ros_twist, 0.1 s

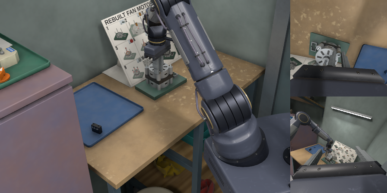R 349 -122 489, 55 83 -7, 78 -48 39, 110. L 521 264 113, 0 0 -100, -63 78 0, 16. Base. Camera -668 588 857, 80 -18 -58, -25 -97 -5

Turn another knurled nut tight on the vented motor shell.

right_twist: {linear: {x: 0.000, y: 0.000, z: 0.000}, angular: {x: 0.00, y: 0.00, z: 0.00}}
right_gripper: {position: 0.110}
left_twist: {linear: {x: 0.000, y: 0.000, z: 0.000}, angular: {x: 0.01, y: 0.02, z: 0.90}}
left_gripper: {position: 0.031}
cmd_vel: {linear: {x: 0.000, y: 0.000}, angular: {z: 0.00}}
